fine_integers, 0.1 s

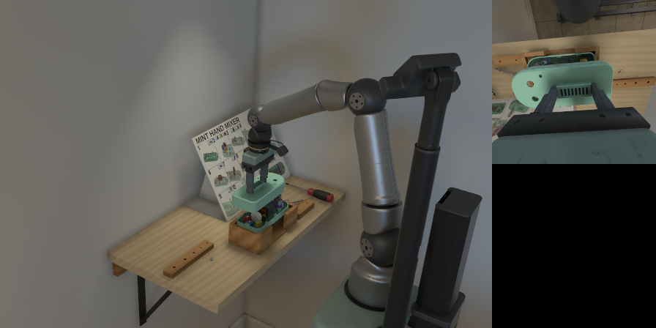R 484 -81 189, 1 0 -100, 0 100 0, 65. Base. Camera -376 1331 1080, 48 -75 -44, -83 -55 4
48438,-8090,18932,2,31359,20,6514,0,0,0

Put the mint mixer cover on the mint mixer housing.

47263,-9328,18262,-4,31398,-14,5514,-4,-15,1
